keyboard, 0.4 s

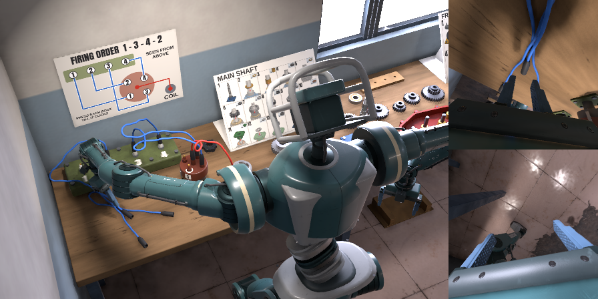R 568 1515 1215, 0 100 0, 92 0 -39, 110. L -404 1384 1167, 33 91 -27, 60 2 80, 30. Base. Camera 2211, -2 70 71, 100 3 0

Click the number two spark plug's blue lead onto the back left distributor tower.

L> d21 f29 s13 i3 e1 j4 x7
